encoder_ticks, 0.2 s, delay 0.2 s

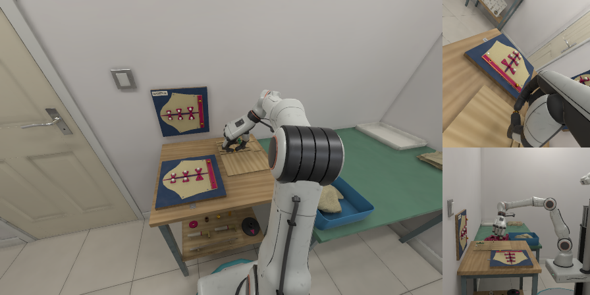R joints 22 17 85 6 102 -152, 601 -73 80, 18 -1 -98, 2 100 -1, 0, tips 24 53 155, 26 81 157, 9 64 89, -14 61 80, -31 59 72. Torso joints 271. Base. Head -14 37. Camera 26 135 553, 78 -19 -60, -24 -97 0
2295,2241,3012,2112,3213,319,0,24,53,155,26,81,157,9,64,89,-14,61,80,-31,59,72,271,0,0,2048,1893,2464

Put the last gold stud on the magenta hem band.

2221,2050,3261,2175,3107,391,0,26,64,149,28,71,151,9,63,90,-15,60,80,-31,59,73,271,0,0,2048,1894,2464
